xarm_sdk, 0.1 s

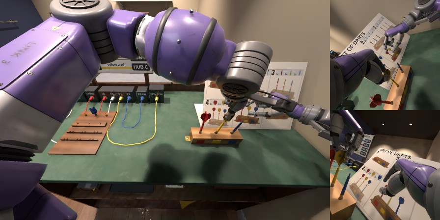R 624 -161 120, 19 66 -73, 51 57 64, 10, tips 15 29 124, 15 65 125, 7 44 74, -10 40 66. L 505 -67 159, 8 0 -100, -94 34 -8, 0, tips 15 -37 124, 17 -53 125, 6 -46 62, -10 -43 55. Base. Head 23 42. Camera 168 33 423, 68 29 -67, 39 -92 0
right.set_servo_cartesian([623.6, -160.7, 119.9, 138.6, -13.1, 149.2])
right.set_gripper_position(85)
right.move_thumb(14.9, 29.5, 124.3)
right.move_index(15.0, 64.6, 125.3)
right.move_middle(6.7, 43.5, 74.4)
right.move_ring(-9.8, 40.2, 66.0)
left.set_servo_cartesian([505.4, -66.6, 158.7, -175.5, 1.7, -109.7])
left.set_gripper_position(0)
left.move_thumb(15.2, -37.1, 123.8)
left.move_index(16.5, -53.3, 125.4)
left.move_middle(6.2, -45.6, 62.5)
left.move_ring(-9.8, -43.1, 55.4)
base.move(0.0, 0.0, 0.0)
head.move(23.0, 42.0)

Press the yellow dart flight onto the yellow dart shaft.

right.set_servo_cartesian([623.9, -160.7, 119.7, 138.6, -13.2, 149.2])
right.set_gripper_position(88)
right.move_thumb(14.8, 28.7, 124.2)
right.move_index(15.3, 65.2, 125.1)
right.move_middle(6.7, 43.6, 74.6)
right.move_ring(-9.8, 40.2, 66.4)
left.set_servo_cartesian([506.3, -66.2, 160.7, -175.6, 1.8, -109.7])
left.move_thumb(17.3, -52.9, 117.9)
left.move_index(19.3, -36.5, 118.2)
left.move_middle(6.2, -45.1, 62.8)
left.move_ring(-9.8, -42.7, 55.8)
base.move(0.0, 0.1, 0.0)
